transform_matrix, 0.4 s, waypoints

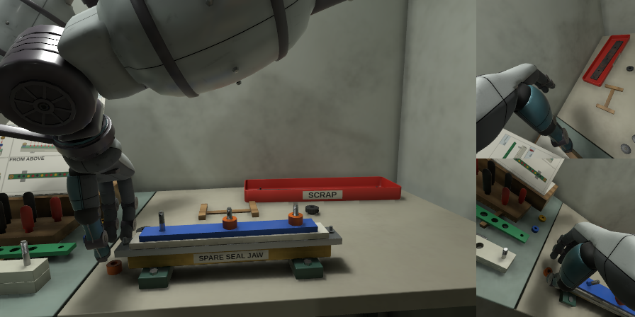R 464 209 55, 1 -1 -100, 84 54 0, 34, tips 22 31 153, 34 85 154, 9 85 154. L 676 360 313, 0 0 -100, -100 0 0, 119, tips 21 14 152, 30 -130 154, 6 -130 154. Base. Camera 231 -173 242, 83 53 -17, 53 -85 -3
right matrix: -0.542 0.840 0.005 0.464 0.840 0.542 -0.008 0.209 -0.010 0.000 -1.000 0.055; gripper: 0.034; thumb: 0.022 0.031 0.153; index: 0.034 0.085 0.154; middle: 0.009 0.085 0.154
left matrix: 0.000 -1.000 -0.001 0.676 -1.000 0.000 0.000 0.360 0.000 0.001 -1.000 0.313; gripper: 0.119; thumb: 0.021 0.014 0.152; index: 0.030 -0.130 0.154; middle: 0.006 -0.130 0.154
base: 0.000 0.000 0.000

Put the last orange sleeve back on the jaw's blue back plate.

right matrix: -0.542 0.840 0.006 0.464 0.840 0.542 -0.007 0.209 -0.010 0.001 -1.000 0.020; thumb: 0.022 0.031 0.154
left matrix: 0.000 -1.000 -0.001 0.676 -1.000 0.000 -0.001 0.360 0.001 0.001 -1.000 0.312
